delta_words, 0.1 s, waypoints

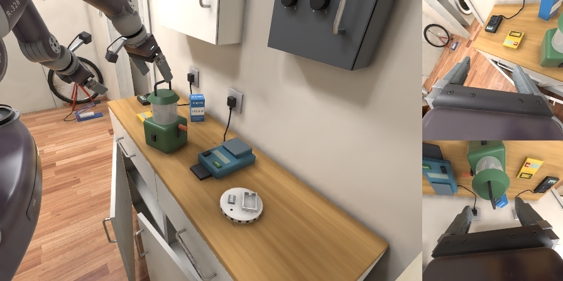R -166 250 755, 27 88 39, -82 -1 57, 94. L -378 281 766, 7 62 78, 71 52 -48, 94. Camera 534, 2 55 83, 100 -4 0

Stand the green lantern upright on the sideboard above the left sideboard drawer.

R left 24 up 40 near 35 tipnear 1 L up 1 near 1 cw 1
